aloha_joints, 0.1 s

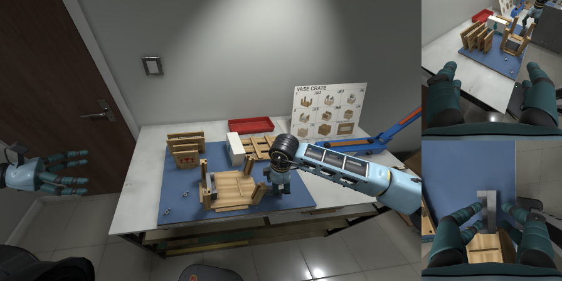R joints 71 44 -88 106 -113 93 53, 446 -199 99, 3 -21 -98, -99 -16 0, 31, tips 19 -23 131, 19 23 131, -19 23 131, -19 -24 131. L joints -39 39 64 113 -65 93 -147, 318 424 258, 52 -69 -50, -75 -65 12, 112, tips 19 66 131, 19 -66 131, -19 -66 131, -19 66 131. Torso joints 821. Base. Camera 132 13 642, 68 10 -72, 14 -99 0
[-0.677, 0.672, 1.119, 1.966, -1.127, 1.615, -2.567, 1.00, 0.019, 0.066, 0.131, 0.019, -0.066, 0.131, -0.019, -0.066, 0.131, -0.019, 0.066, 0.131, 1.239, 0.776, -1.535, 1.850, -1.978, 1.618, 0.933, 0.27, 0.019, -0.023, 0.131, 0.019, 0.023, 0.131, -0.019, 0.023, 0.131, -0.019, -0.024, 0.131, 0.821, 0.000, 0.000, 0.000]

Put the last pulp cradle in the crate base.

[-0.677, 0.672, 1.119, 1.966, -1.127, 1.614, -2.567, 1.00, 0.019, 0.066, 0.131, 0.019, -0.066, 0.131, -0.019, -0.066, 0.131, -0.019, 0.066, 0.131, 1.204, 0.762, -1.558, 1.822, -2.015, 1.576, 0.935, 0.28, 0.019, -0.024, 0.131, 0.019, 0.024, 0.131, -0.019, 0.024, 0.131, -0.019, -0.024, 0.131, 0.821, 0.000, 0.000, 0.000]
